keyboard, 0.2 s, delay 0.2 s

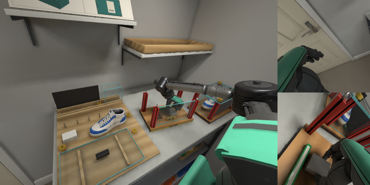R 249 449 546, 6 100 -7, 95 -3 31, 22, tips 15 22 124, 15 72 125, 6 45 63, -10 43 56, -22 42 51. L -469 121 8, 0 100 0, 66 0 -75, 96, tips 15 12 123, 21 -106 124, 4 -106 125, -13 -107 122, -28 -104 102. Base. Head -42 26. Camera 492, 5 52 85, 100 -9 0

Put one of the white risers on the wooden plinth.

R> f1 w1 i2 j1 x15 thumb 2 0 1 index 0 -1 0
